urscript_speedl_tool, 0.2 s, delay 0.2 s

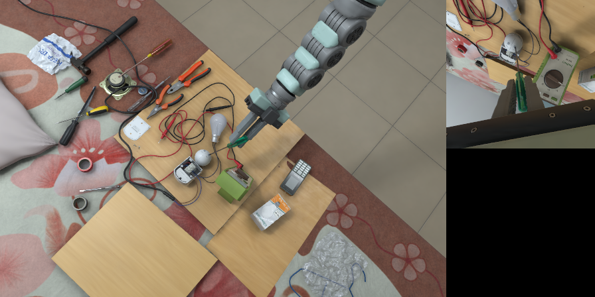R 133 849 326, -56 65 -51, 82 51 -26, 17. Base. Camera 1013, 10 94 33, 99 -11 0

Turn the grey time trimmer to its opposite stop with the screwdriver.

speedl(in_tool([0.005, -0.021, 0.001, 0.30, -0.02, 0.98]), a=5)
rq_move(252)
set_base([0.000, 0.000, 0.00])
